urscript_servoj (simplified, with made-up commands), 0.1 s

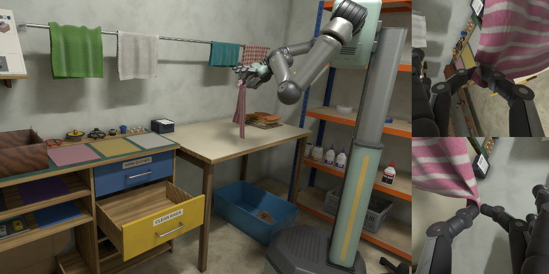R joints 66 67 -87 121 -19 -34 92, 613 -201 1146, 75 32 -57, 53 22 82, 0, tips 0 -10 144, 23 78 145, 0 6 145, -23 78 145. L joints 26 15 -49 125 -66 -108 129, 511 37 1142, 82 8 -56, -54 -22 -81, 0, tips 0 10 144, 23 -82 143, 0 -7 146, -23 -82 143. Torso joints 933. Base. Camera 84 1497 1286, 39 -88 -29, -91 -42 6
right: servoj([1.1519, 1.1640, -1.5099, 2.1089, -0.3359, -0.5893, 1.5997])
right: rq_move(255)
right: set_thumb([0.000, -0.010, 0.144])
right: set_index([0.023, 0.078, 0.145])
right: set_middle([0.000, 0.006, 0.145])
right: set_ring([-0.023, 0.078, 0.145])
left: servoj([0.4493, 0.2691, -0.8586, 2.1745, -1.1585, -1.8782, 2.2434])
left: rq_move(255)
left: set_thumb([0.000, 0.010, 0.144])
left: set_index([0.023, -0.082, 0.143])
left: set_middle([0.000, -0.007, 0.146])
left: set_ring([-0.023, -0.082, 0.143])
set_torso([0.933])
set_base([0.000, 0.000, 0.0000])

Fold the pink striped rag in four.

right: set_thumb([0.000, 0.000, 0.139])
right: set_middle([0.000, -0.008, 0.138])
right: set_ring([-0.023, 0.079, 0.145])
left: set_thumb([0.000, 0.005, 0.142])
left: set_middle([0.000, -0.002, 0.143])
set_base([0.000, 0.000, -0.0001])
